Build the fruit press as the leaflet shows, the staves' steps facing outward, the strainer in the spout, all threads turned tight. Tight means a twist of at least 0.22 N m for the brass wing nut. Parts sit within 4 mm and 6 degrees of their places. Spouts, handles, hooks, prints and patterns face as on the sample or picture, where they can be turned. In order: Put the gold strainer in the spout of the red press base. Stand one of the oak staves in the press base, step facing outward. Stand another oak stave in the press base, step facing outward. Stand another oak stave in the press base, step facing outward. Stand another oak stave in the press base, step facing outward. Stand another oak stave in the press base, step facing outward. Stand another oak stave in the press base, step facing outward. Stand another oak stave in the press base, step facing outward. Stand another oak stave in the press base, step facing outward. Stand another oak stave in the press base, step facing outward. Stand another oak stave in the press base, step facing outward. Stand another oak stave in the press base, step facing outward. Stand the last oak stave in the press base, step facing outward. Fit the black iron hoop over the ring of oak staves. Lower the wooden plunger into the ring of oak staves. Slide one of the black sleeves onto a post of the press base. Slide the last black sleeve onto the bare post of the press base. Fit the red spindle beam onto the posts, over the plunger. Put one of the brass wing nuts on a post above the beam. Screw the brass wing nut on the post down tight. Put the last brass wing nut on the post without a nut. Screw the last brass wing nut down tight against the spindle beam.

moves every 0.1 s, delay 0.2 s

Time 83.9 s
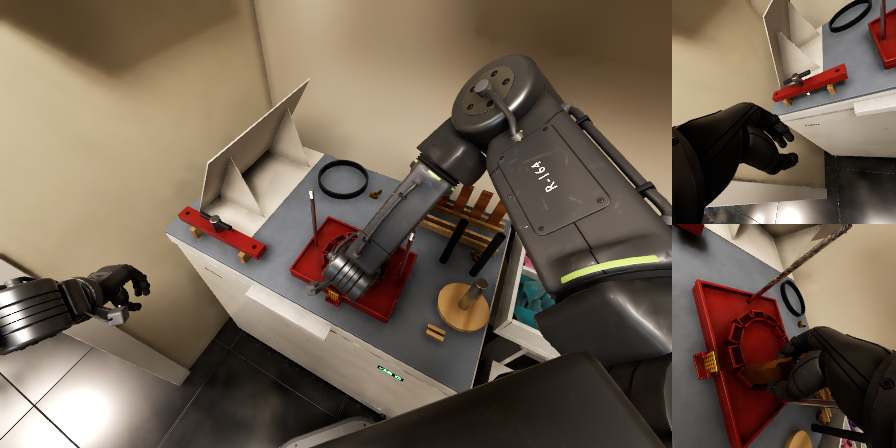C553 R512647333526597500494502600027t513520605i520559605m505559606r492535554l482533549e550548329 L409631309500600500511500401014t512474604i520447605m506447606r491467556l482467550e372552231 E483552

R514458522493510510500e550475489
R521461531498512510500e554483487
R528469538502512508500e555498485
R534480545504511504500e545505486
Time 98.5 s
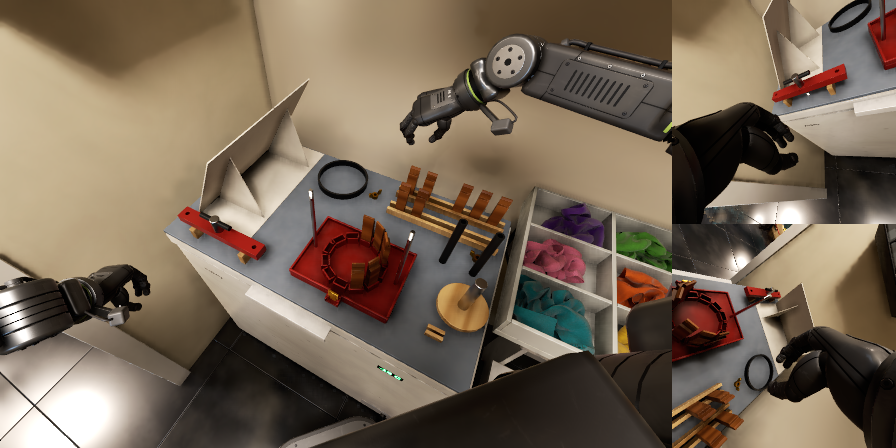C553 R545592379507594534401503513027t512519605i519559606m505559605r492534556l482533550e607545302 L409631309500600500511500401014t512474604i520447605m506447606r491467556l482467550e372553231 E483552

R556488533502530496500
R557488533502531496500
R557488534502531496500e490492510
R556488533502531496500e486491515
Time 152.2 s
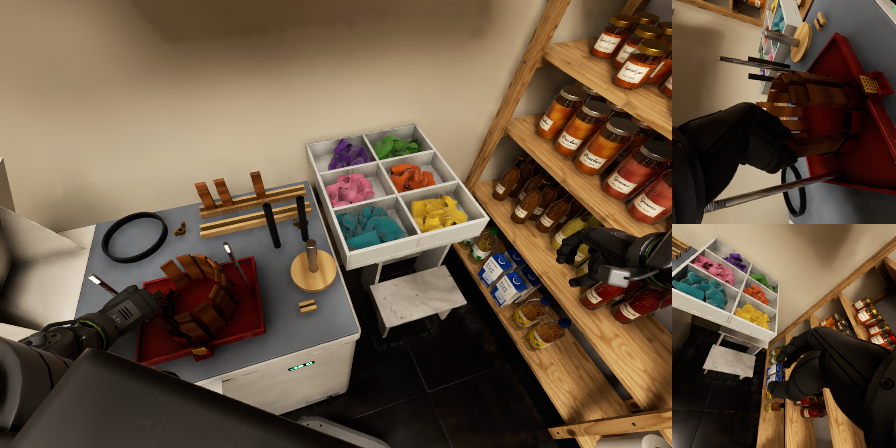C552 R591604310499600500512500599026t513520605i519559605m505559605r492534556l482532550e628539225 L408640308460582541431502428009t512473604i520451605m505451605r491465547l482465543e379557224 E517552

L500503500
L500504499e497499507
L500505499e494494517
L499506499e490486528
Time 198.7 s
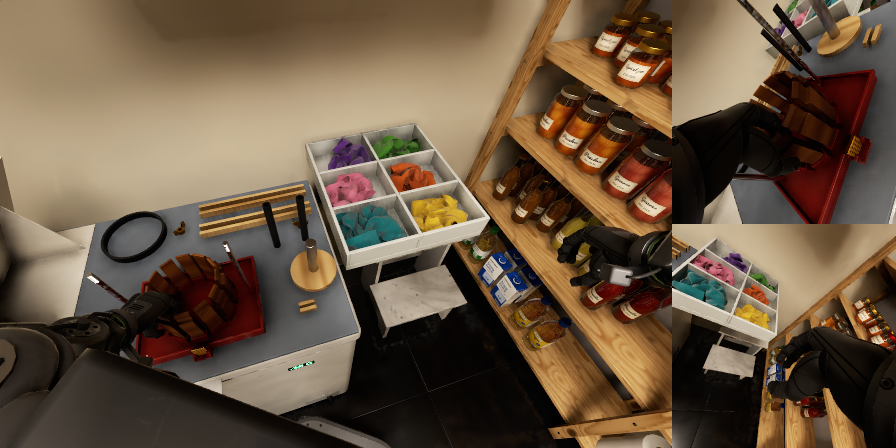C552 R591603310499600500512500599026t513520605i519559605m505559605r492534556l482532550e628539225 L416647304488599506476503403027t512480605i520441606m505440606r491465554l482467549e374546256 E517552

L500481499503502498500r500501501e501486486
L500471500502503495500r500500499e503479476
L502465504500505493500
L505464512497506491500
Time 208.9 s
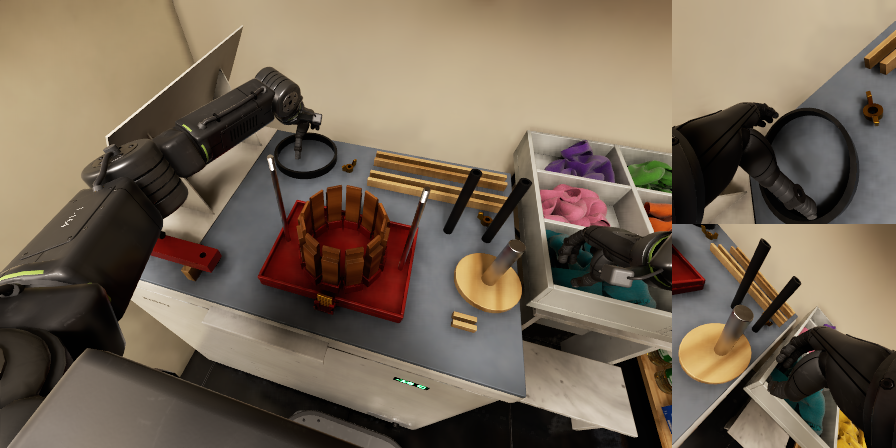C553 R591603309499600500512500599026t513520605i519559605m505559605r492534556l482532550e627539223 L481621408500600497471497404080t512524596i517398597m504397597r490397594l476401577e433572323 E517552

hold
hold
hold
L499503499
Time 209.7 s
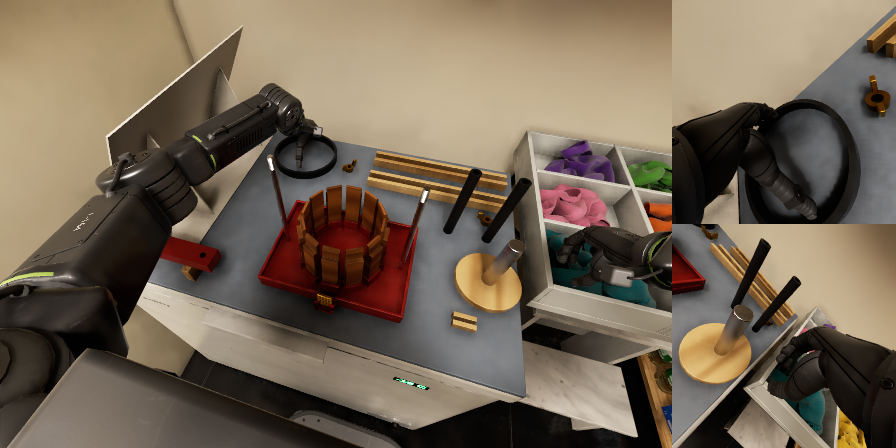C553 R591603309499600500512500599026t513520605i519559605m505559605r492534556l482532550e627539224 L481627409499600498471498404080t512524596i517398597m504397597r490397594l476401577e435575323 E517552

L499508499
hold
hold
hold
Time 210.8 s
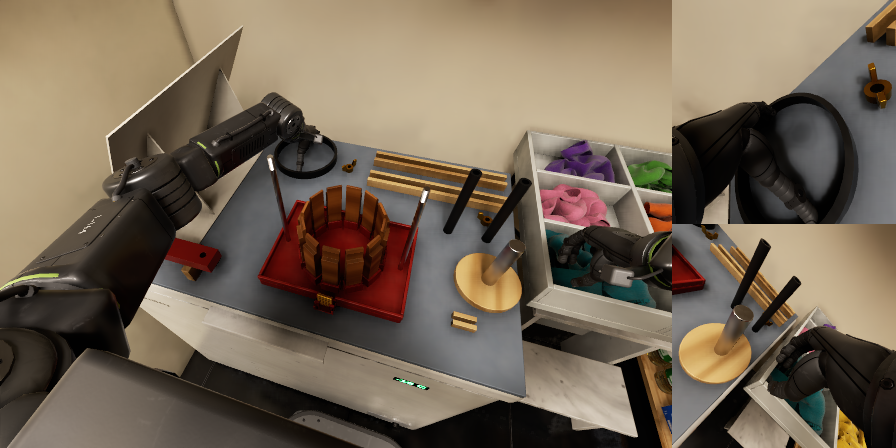C553 R591603309499600500512500599026t513520605i519559605m505559605r492534556l482532550e627539224 L481631409499600499471499404080t513528592i517393592m504392593r490393591l475398573e436576323 E517552

Lt500505495m499496498r499496496
Lt500506495i500498499m499496498r499495496
Lt501507494m499496498
Lt501508493i501498498m499497497r499495496
Lt502509492
Lm499496497r499494496
Lt502510491
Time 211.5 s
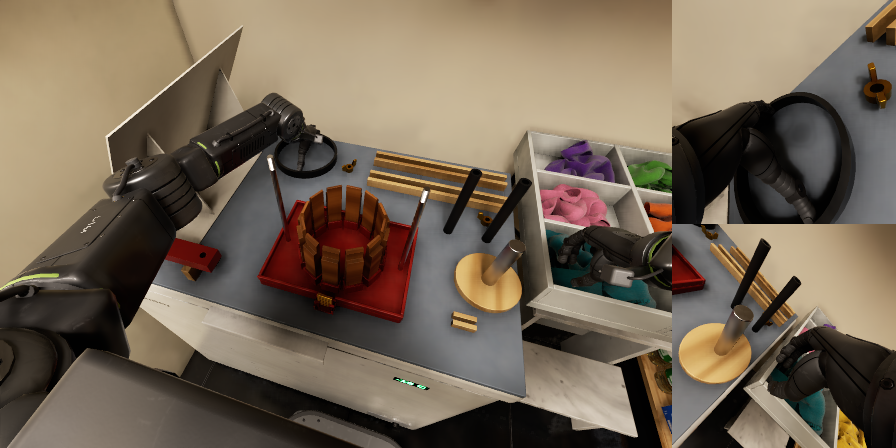C553 R591603309499600500512500599026t513520605i519559605m505559605r492534556l482532550e627539223 L481631409499600499471499404080t512527592i517391590m503390591r490391588l474396571e436576323 E517552

Lt502511490r499494496
Lt502512489r499494495
L499497498t502513488m500496498r499493495
L499494498i501498498
L500487497t503514487m500495498
L502478494t503515487i501497498r498492494
L505469489t503515486r498492493
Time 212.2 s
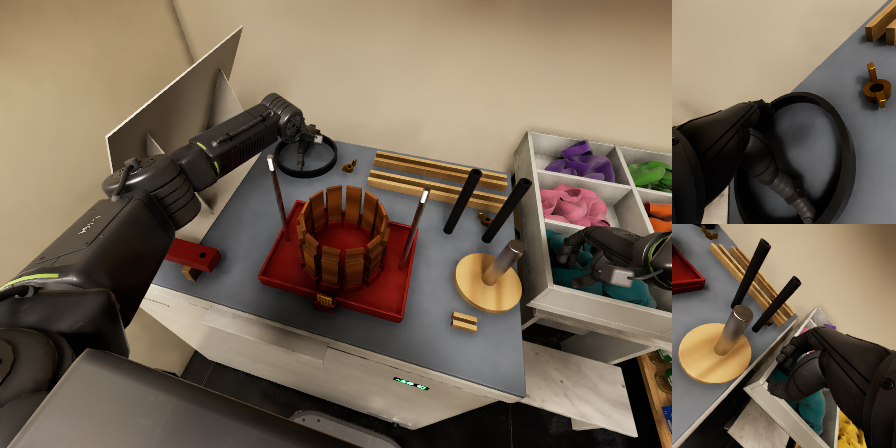C553 R591603309499600500512501599026t513520605i519559605m505559605r492534556l482532550e627539223 L481631409499600499471499404080t512527592i518391590m503390591r490391589l474395570e436576322 E517552

L509463482499500501500t503516485r498491493
L513459477498500501500t503516484m499494497r498491492
L516457472498500501500t503516483r498490492
L517457470498500501500t503517482i501496497m499493496
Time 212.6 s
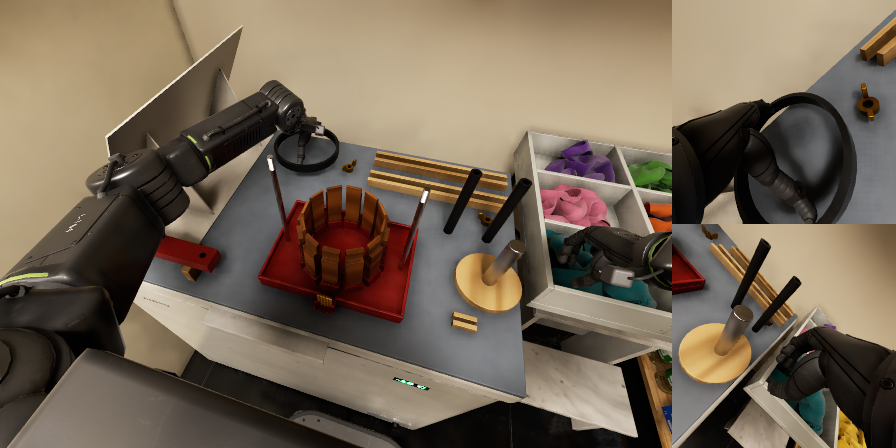C553 R591603309499600500512501599026t513520605i519559605m505559605r492534556l482532550e627539223 L483622406499600499472499404080t513528592i518391590m504391592r490391589l474395570e432574322 E517552

L518457468497500502500r497489491e495483503
L519457468t504518481i500495497e496474505
L520459466t504518480m499492495r497488490e496467506
L521462465498500499500e495462505
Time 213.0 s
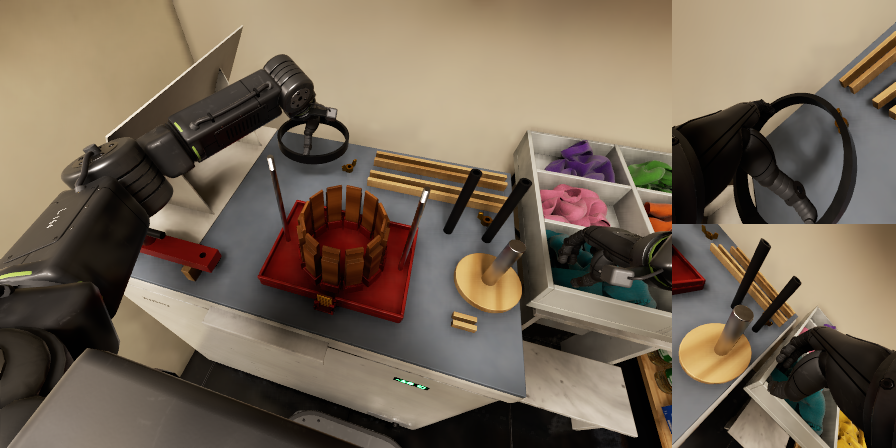C553 R591603309499600500512501599026t513520605i519559605m505559605r492534556l482532550e627539223 L489608396498600497472497404080t513528591i518391590m504391592r490392589l474395570e428569323 E517552

L523466463t505519479i501495496r497487489e497461504
L523470460498501498500t505519477i501494495m499492494e498461503
Re500501502 L521475458499501498500t506520477e498465501
L517480455499500497500t505520476r497486488e497468499
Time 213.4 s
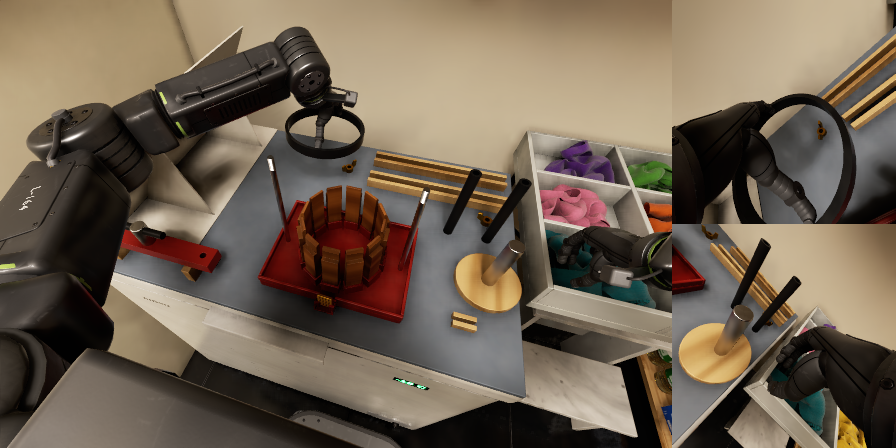C553 R591603309499600500512501599026t513520605i519559605m505559605r492534556l482532550e627539223 L496595384498600495472495404080t512528592i517391591m503391592r490391589l474395570e426558324 E517552

L512486452500500498500m499491494e494472497
L507493449t505520476i501493495e492471495
L503498446501500500500i501493494r497486487e493468494
L501500445t505521475r497486487e495465493
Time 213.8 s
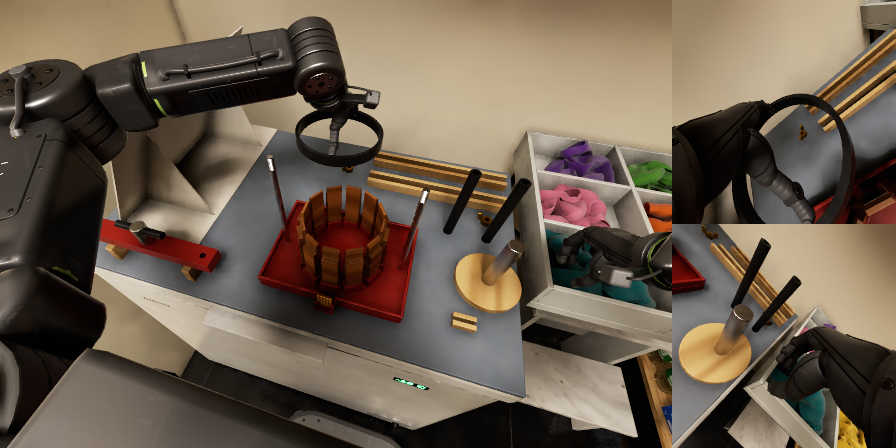C553 R591603309499600499512501599026t513520605i519559605m505559605r492534556l482532550e627540223 L503588369501600495472496404080t510527591i517391591m503390591r490391589l474395570e423546324 E517552

L500501444501500500500t505521475m499491494r497485487e498462492
L499502445t505521475r497485486e503463492
L499503447501501501500t505521475i502492494e508465493
L499505454t505521475e512470495
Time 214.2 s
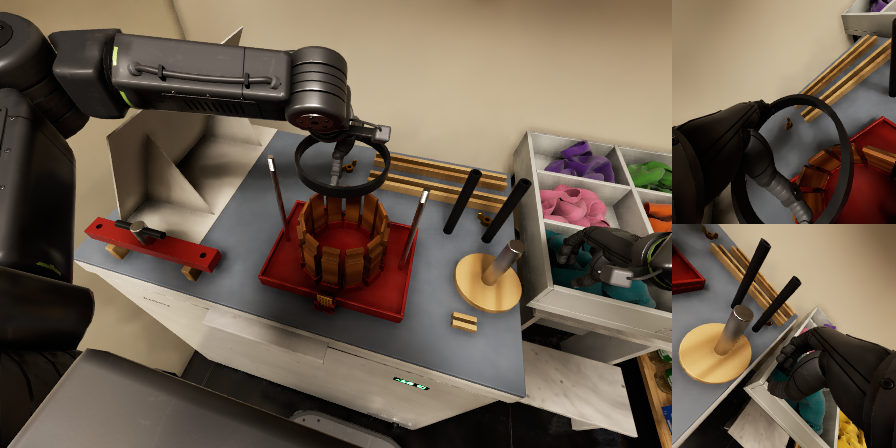C553 R591603309499600500512501599026t513520605i519559605m505559605r492534556l482532550e627540223 L504588350501600498472498404080t508527591i517391590m503390591r490390589l474395570e421534321 E517552

L499507463m500491495e512477497
L499508474500500501500t506522474i502492493e511484499
L499508485e509492500
L499506493
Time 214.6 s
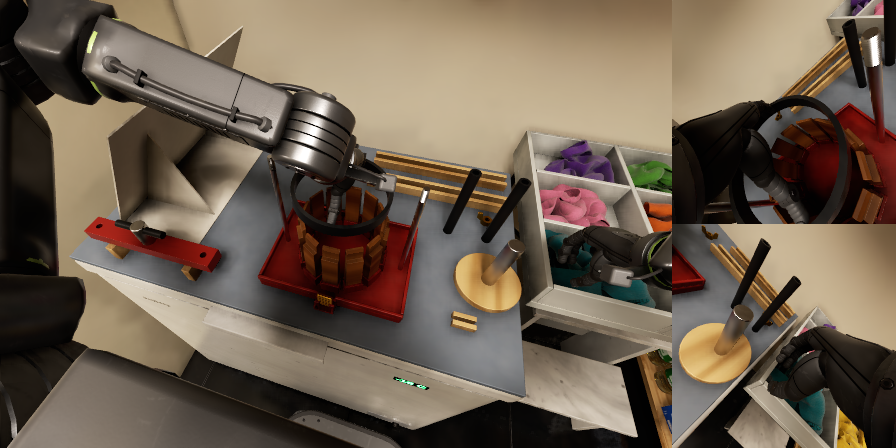C553 R591603309499600500512500599026t513520605i519559605m505559605r492534556l482532550e627540224 L504590334501600499471499404080t505527591i517391590m503389590r490389588l474395570e424524320 E517552

hold
Lt508523474i503491493r496486486
hold
hold
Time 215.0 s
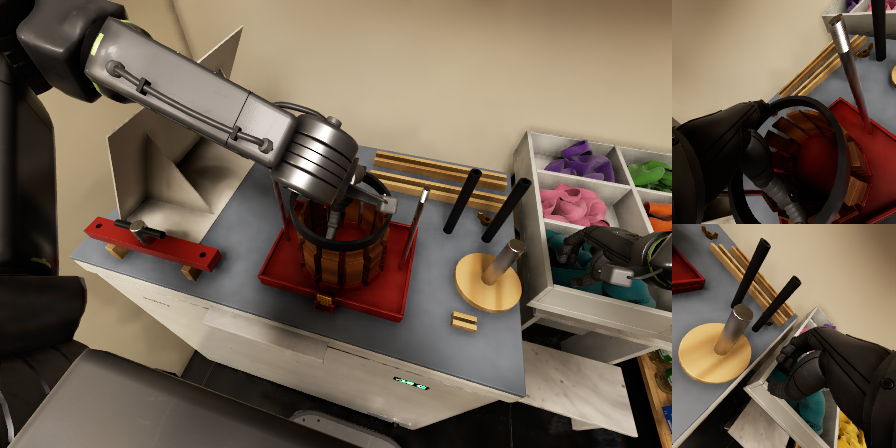C553 R591603309499600500512501599026t513520605i519559605m505559605r492534556l482532550e627540224 L504593330500600499471499404080t503527591i517391590m503389591r490389588l474395570e427522320 E517552

Lt509523473
L500499499500500499500i503491492r496487487
L501501499499500498500t510523473
L501503498499500496500i504491492m500493496
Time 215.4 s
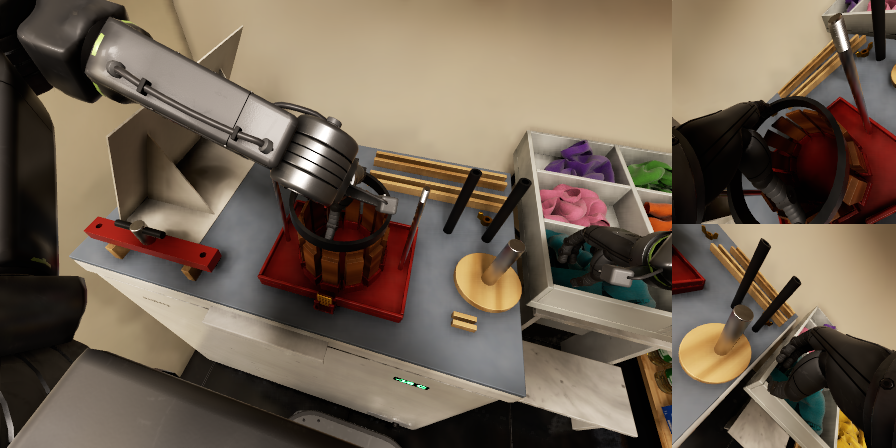C553 R591603309499600500512500599026t513520605i519559605m505559605r492534556l482532550e627540224 L504593330500600499471499404080t502526591i517391590m503389591r490388587l474395570e427522320 E517552

L501504498499500496500
L501504498499500496500t511523473r496487488
L501504499
L500504499t511524474i504490492m500494496r496488488
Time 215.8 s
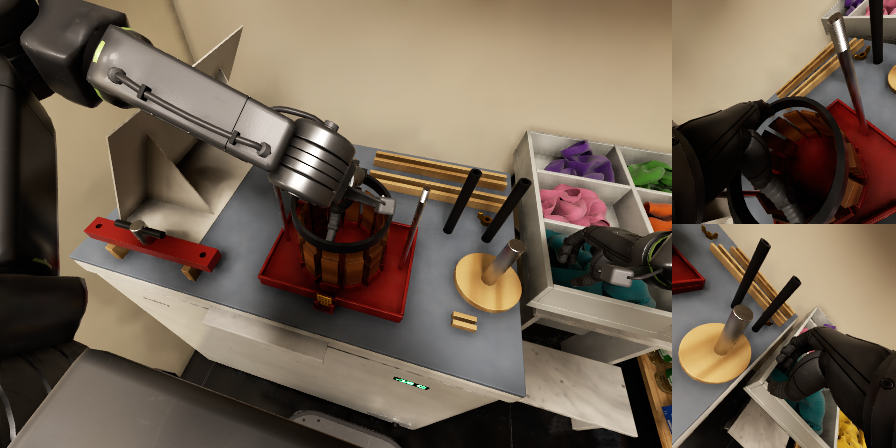C553 R591603309499600500512500599026t513520605i519559605m505559605r492534556l482532550e627540224 L505594330504600498471499404080t501526591i517391590m503388591r490388587l474395570e426524320 E517552

L499504500r496488488
L498504500t511524474
L497504501i505490491r496488489
L496504501m500495496
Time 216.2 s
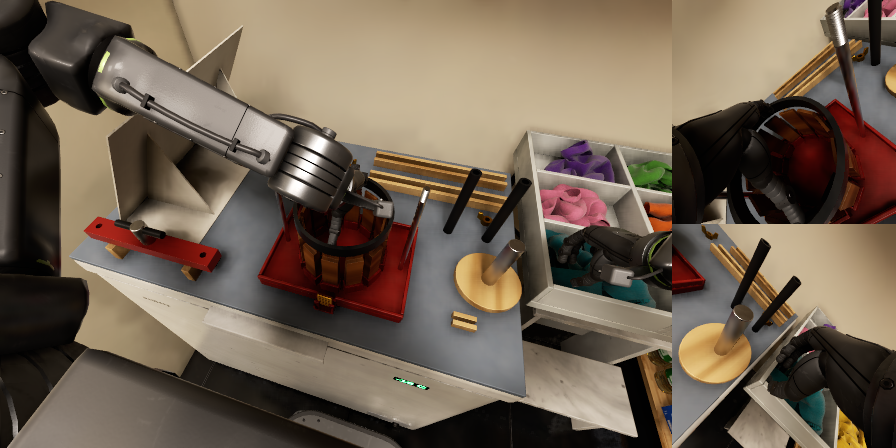C553 R591603309499600500512500599026t513520605i519559605m505559605r492534556l482532550e627540224 L505596330506600497471499404080t502526591i517390590m503388591r490388587l474395570e425525321 E517552

Lt510523473
Lm500495497
Lt510523473
Lr496488489
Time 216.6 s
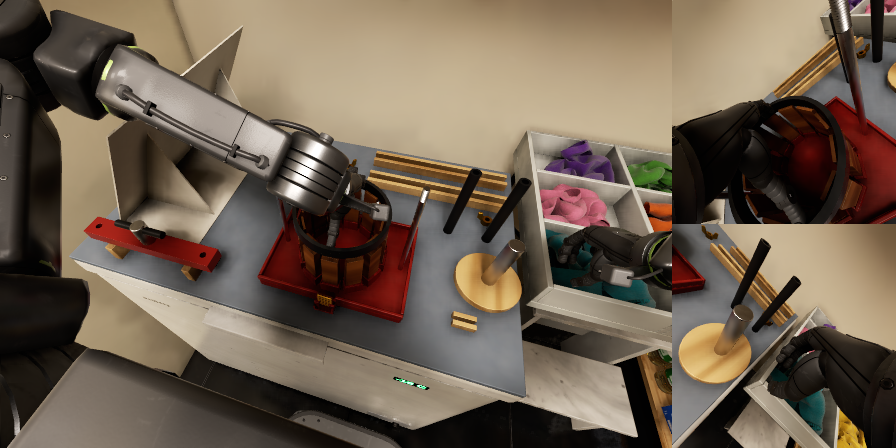C553 R591603309499600500512500599026t513520605i519559605m505559605r492534556l482532550e627540224 L505598331506600497471499404080t502526591i517390590m503389590r490388587l474395570e425527321 E517552

hold
Li505489491r496489489
Lt511513492i502497499m500501502r498498499l501503504
L498499500t511503501i501503503m500505504r499504503
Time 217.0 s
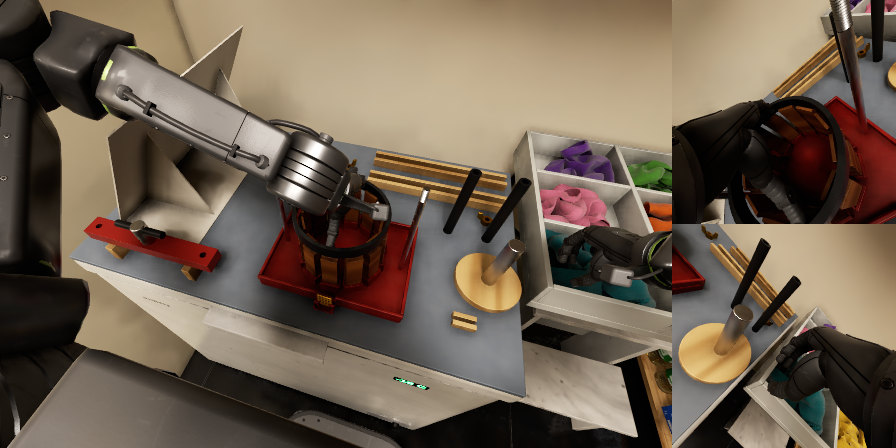C553 R591603309499600500512501599026t513520605i519559605m505559605r492534556l482532550e627540224 L505598331506600497471498404080t501526591i517391590m503389590r490388587l474395570e425527321 E517552

L497499502t509500502i500504503m500506504r500504504
L497499502t504497503m500502500r500504503
L497500502r500505504l501502503
Lt500496503i500503502m500501500r500505503l501503503
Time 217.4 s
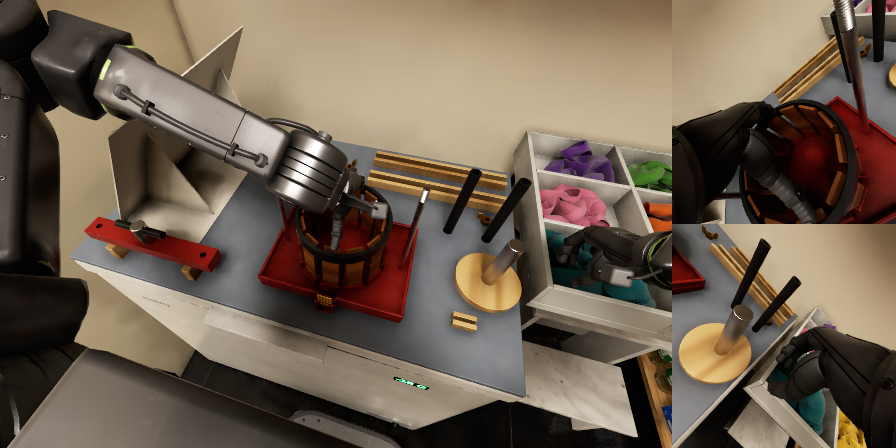C553 R591603309499600500512500599026t513520605i519559605m505559605r492534556l482532550e627540224 L504598331506600497471499404080t512528592i518394593m504393594r489392591l475398574e424527321 E517552

Lt500496502i500502501
L499497500t500496502i500502501r500502502
L499493499i500502501m500501501l500501501
L499487499t500498501
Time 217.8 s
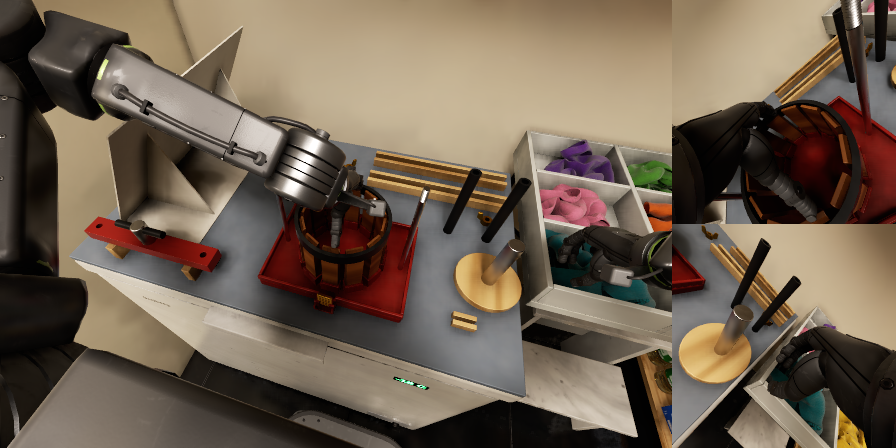C553 R591603309499600500512500599026t513520605i519559605m505559605r492534556l482532550e627540224 L504598332505600497471499404080t513524595i518395594m504394594r489397594l476401577e424527321 E517552

L499483499t500498501i500502501m500501501r500497497l500498498
L499481499t500497502i500502501m500501501r500497497e498486494
L499481499t500502499i500499500m500499500e499486494
L499484499t500495503i500503502m500502501e499489495
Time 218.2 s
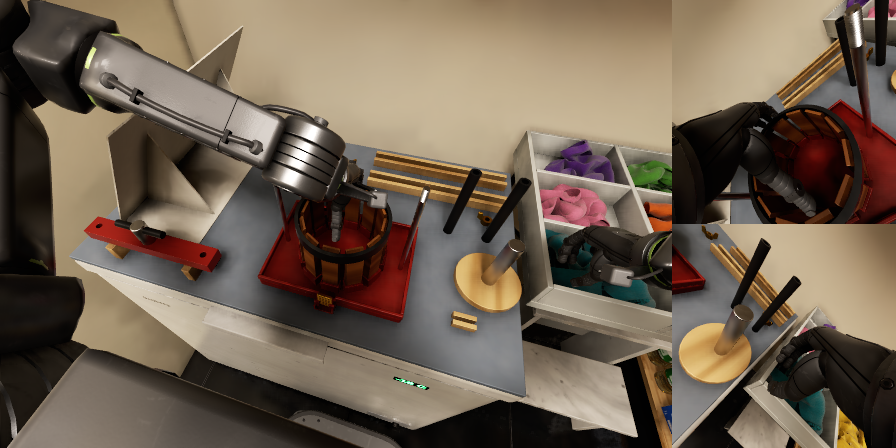C553 R591603309499600500512500599026t513520605i519559605m505559605r492534556l482532550e627540224 L504593332506600497471499404080t513521596i518398595m504395595r489397594l476400576e423525320 E517552

L499489499t500505497i500498499m500500501e499495497
L499493499e500499499
hold
hold
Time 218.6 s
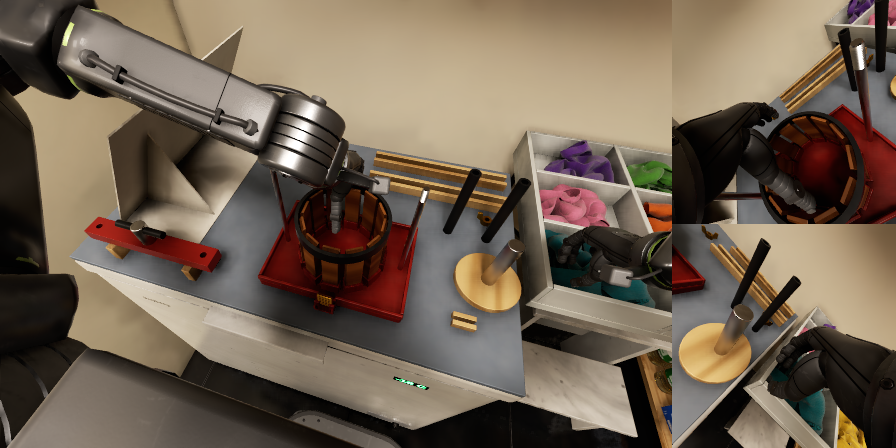C552 R591603309499600500512500599026t513520605i519559605m505559605r492534556l482532550e627540224 L504589332505600497471499404080t513522596i518398596m504395596r489395592l476399575e422521318 E517552

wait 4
L498500499
hold
hold
hold
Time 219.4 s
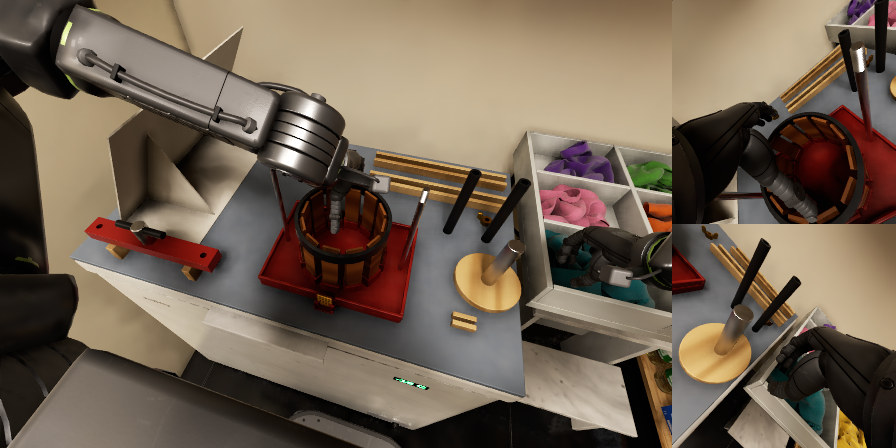C553 R591603309499600500512500599026t513520605i519559605m505559605r492534556l482532550e627540224 L504588332505600497471499404080t513525594i518396594m504395596r489395592l476399575e422521318 E517552

L496498504
L492495511
L484491521501501501500
L477487530501502501500
L470484537501503501500
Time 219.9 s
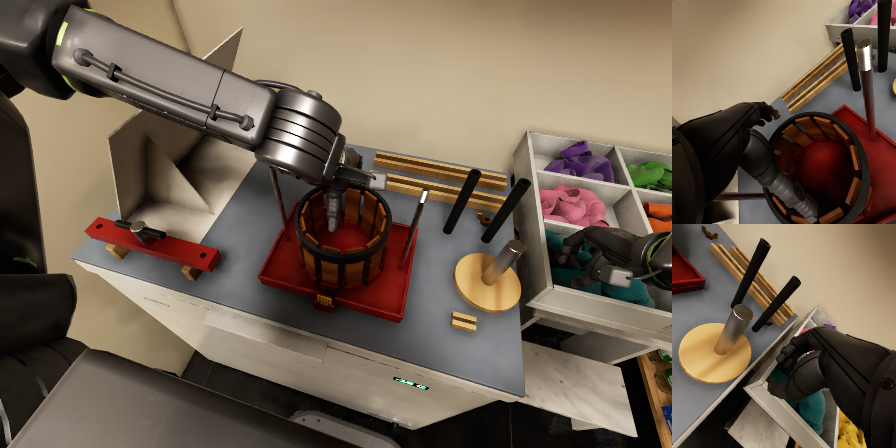C553 R591603309499600500512500599026t513520605i519559605m505559605r492534556l482532550e627540224 L502588334505600497471499404080t513525594i518396594m504395596r489395592l476399575e420522317 E517552

L464482540501503500500e466507481
L458483536500504499500e463511478
L453484529499505498500e462514475
L451490520498507498500e463518474
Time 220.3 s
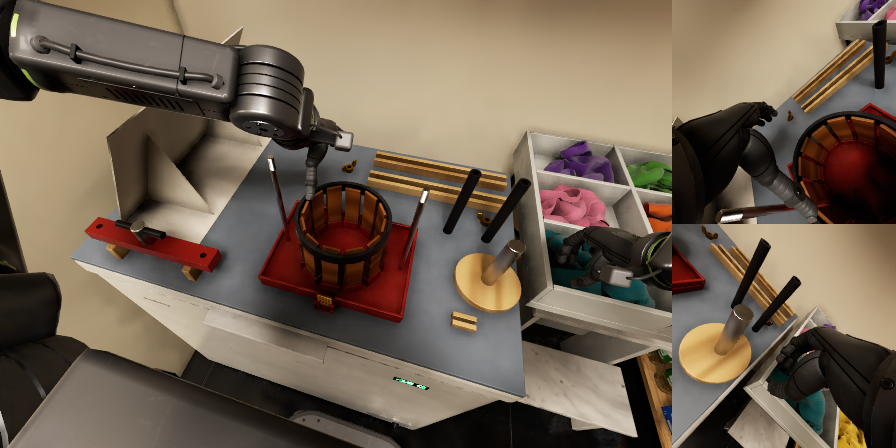C553 R591603309499600500512500599026t513520605i519559605m505559605r492534556l482532550e627540224 L493583346504600497468499405080t513525594i518396594m504395596r489395592l476399575e410524312 E517552

L453498513499508499500
L460509509501507502500t494504498
L465518507503507504500t479509496
L472524504504507505500t470514494
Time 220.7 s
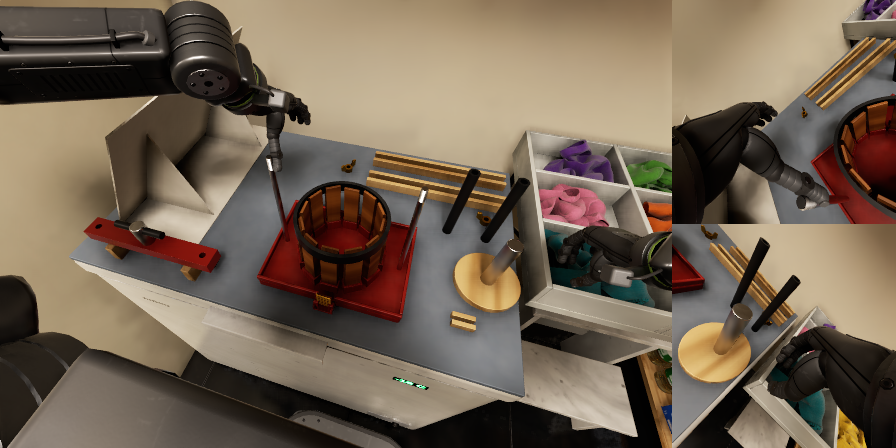C552 R591603309499600500512500599026t513520605i519559605m505559605r492534556l482532550e626540224 L478579354506600495462498407080t532518597i518396594m504395596r489395592l476399575e396529303 E517552

L479526502504507504500t459518494
L484521500503507503500t449520494
L488517498t442521495
Lt439523494
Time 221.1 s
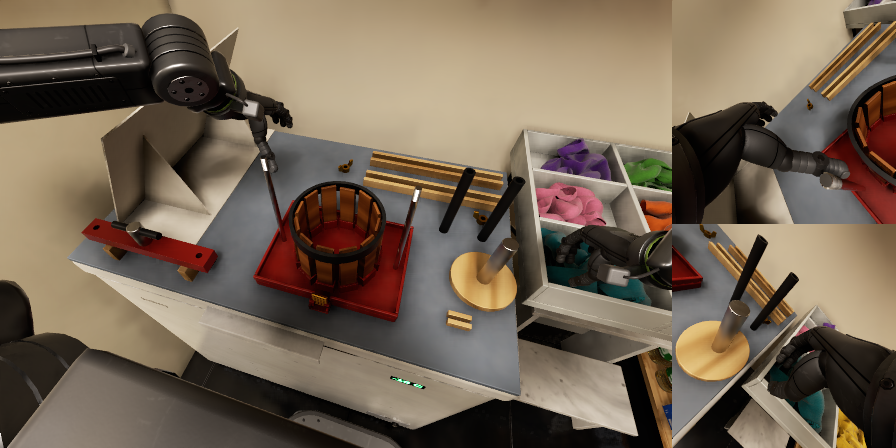C552 R590603310499600500512500599026t513520605i519559605m505559605r492534556l482532550e625539225 L470582357502600497461498408080t557514590i518396594m504395596r489395592l476399575e391533301 E517552

Lt439525493
Lt439526491
R495497499t500497500i500503500m500503500 Lt439527490
R491492501500498499500t500493500i500507500m500507500 Lt439527489
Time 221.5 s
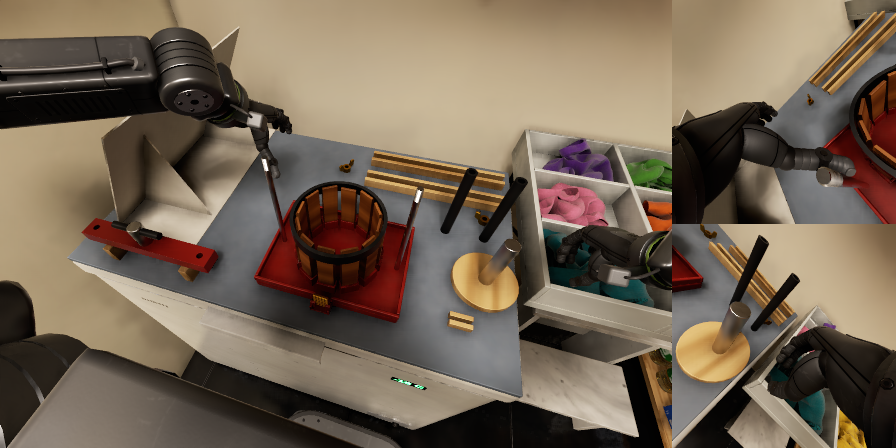C553 R590603309499600500512501599026t513520605i519559605m505559605r492534556l482532550e625539224 L469585357500600498461498408080t560514588i518396594m504395596r489395592l476399575e391533301 E517552

R486486502500495499500e500499504
R477477506500491499500e499497510
R469470509499487500500m500501500e498493516
R461470514499483500500e495487526
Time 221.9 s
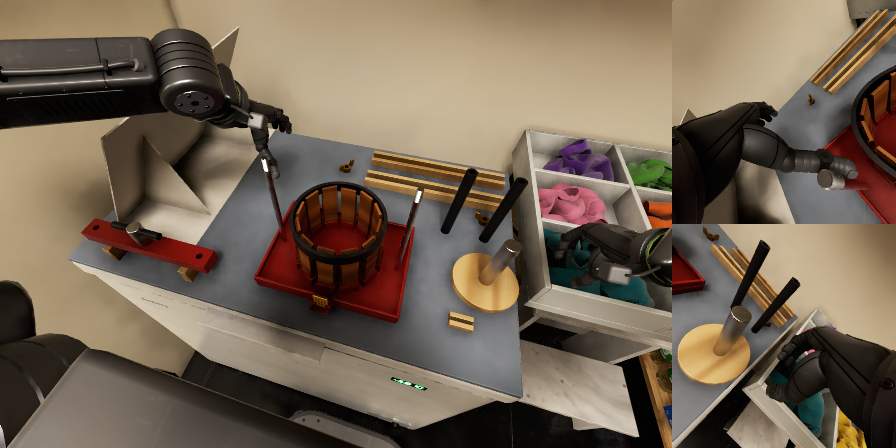C553 R588602310499600499510501600037t512515605i520564605m505565605r492534556l482532550e625539224 L469586357499600498462498408080t560516587i518396594m504395596r489395592l476399575e391533301 E517552

R457475515500481500500e493483529 L490504495502509499500
R460488514501482500500
R467499511502485500500 Lt438526490
R478507506501490500500
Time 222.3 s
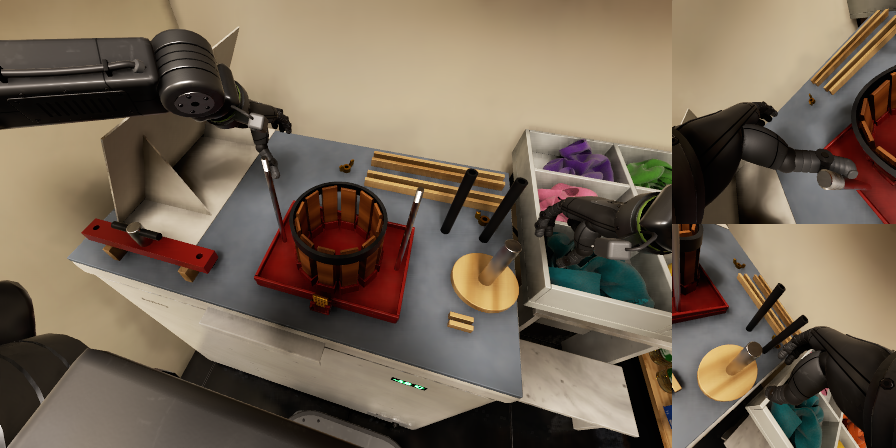C553 R577593314500600498491502600040t512513605i520566605m505566605r492534556l482532550e623535232 L469585357499600499462499407080t560516587i518396594m504395596r489395592l476399575e391533300 E517552

R486509502501495500500
hold
R494502498
hold
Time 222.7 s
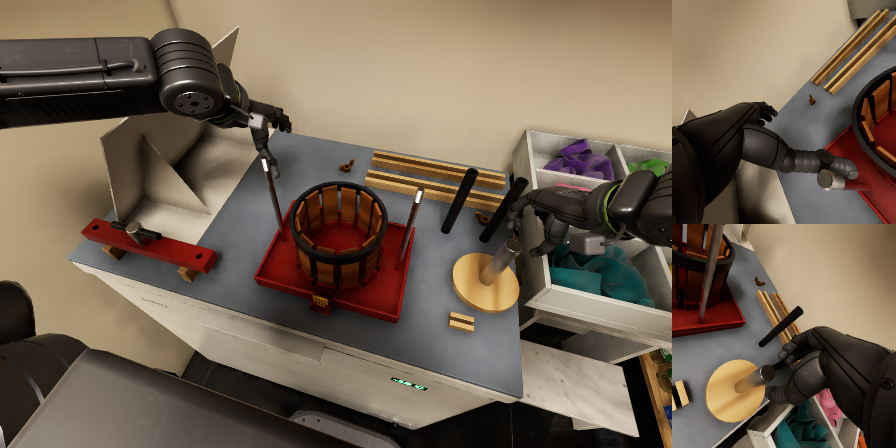C553 R570594318500600499477501597040t512513605i520566605m505566605r492534556l482532550e622533238 L469585357499600499462499407080t560517587i518396594m504395596r489395592l476399575e391533300 E517552

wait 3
Lt437526490
R494497499
R492496499
R491496498
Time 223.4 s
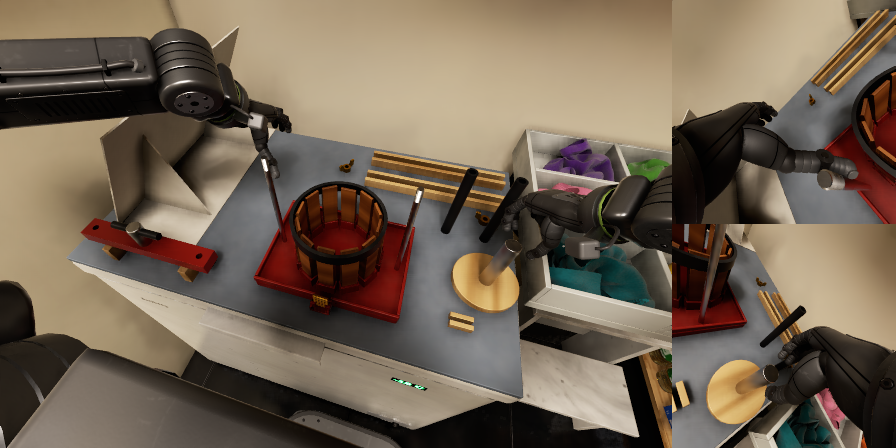C553 R570595318499600500477500597040t512513605i520566605m505566605r492534556l482532550e622533239 L469585357499600499462499407080t560516587i518396594m504395596r489395592l476399575e391533300 E517552

hold
hold
hold
hold
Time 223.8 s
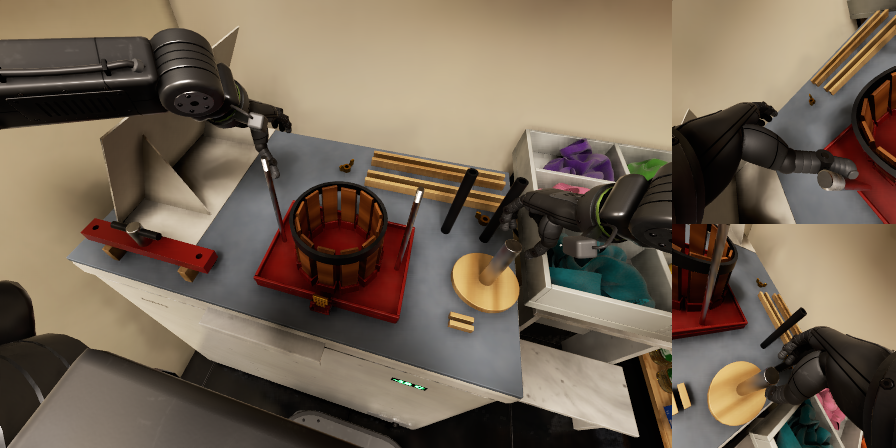C553 R569594317499600500477500597040t512513605i520566605m505566605r492534556l482532550e621533239 L469585357499600499462499407080t560516587i518396594m504395596r489395592l476399575e391533300 E517552

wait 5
Lt436525490
hold
hold
R495501498
R495505498
R495511498
R494513498500500499500
R495512498
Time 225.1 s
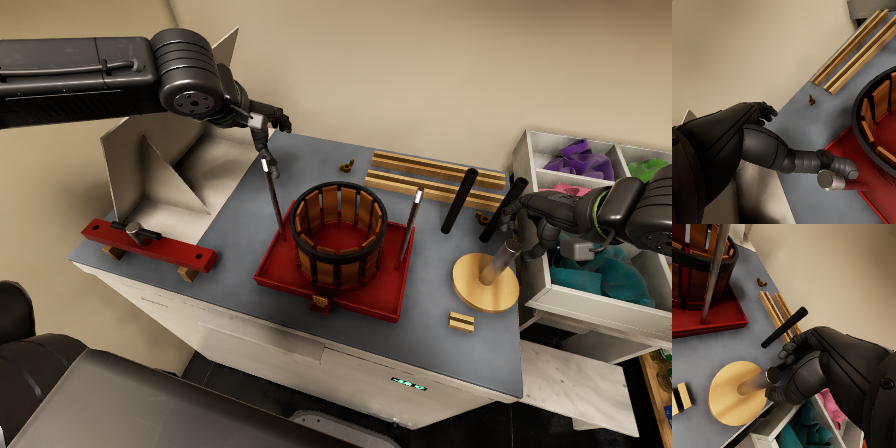C553 R568596317499600500477500597040t512513605i520566605m505566605r492534556l482532550e622533239 L469585357499600499462499408080t560516587i518396594m504395596r489395592l476399575e391533300 E517552

R495507498
R495503498501500499500
hold
hold
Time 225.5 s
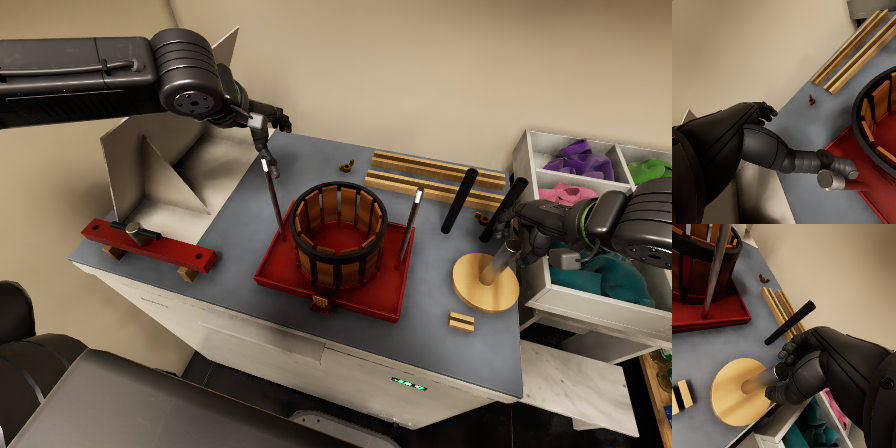C553 R568600317500600500477500597040t512513605i520566605m505566605r492534556l482532550e622535241 L469585357499600499462499408080t560516587i518396594m504395596r489395592l476399575e391533300 E517552

Lt435525490
hold
hold
hold
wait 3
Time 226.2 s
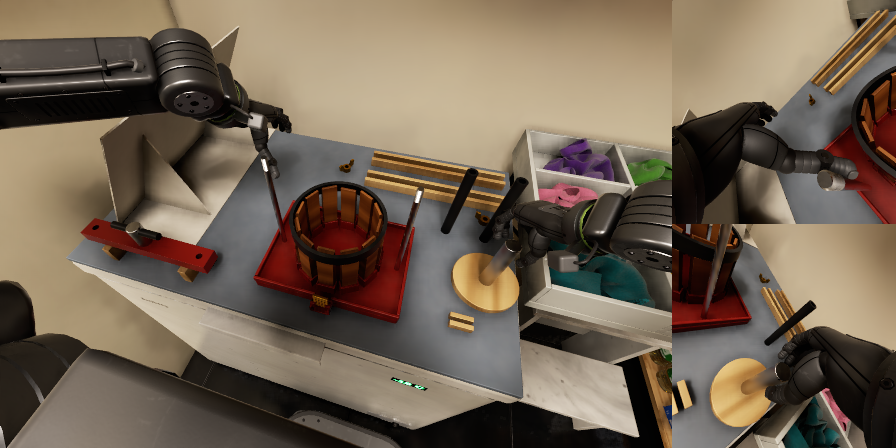C553 R568601317500600500477500597040t512513605i520566605m505566605r492534556l482532550e622536241 L469585357499600499462499408080t560517587i518396594m504395596r489395592l476399575e391533300 E517552

hold
Lt435525490
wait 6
Rt500505500i500497500m500496500
Rt500506500i500496500m500495500
Ri500496500m500495500
Rt500505499i500496500m500495500
Rt500505499i500496500m500495500
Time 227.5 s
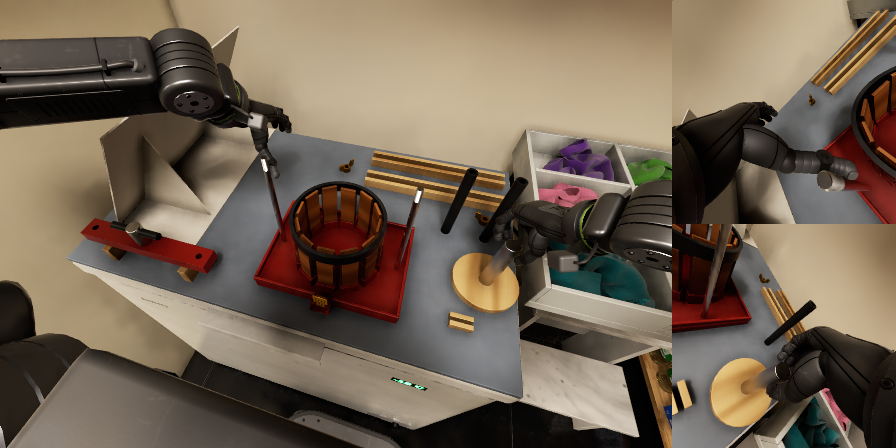C553 R568601317500600500477500597032t512517605i520563605m505562605r492534556l482532550e622536241 L469585357500600499462499407080t560517587i518396594m504395596r489395592l476399575e391533300 E517552

Rt500504500i500496500m500495500
Rt500498500i500496500m500495500 Lt436525489
Ri500496500m500495500
Ri500496500m501500500
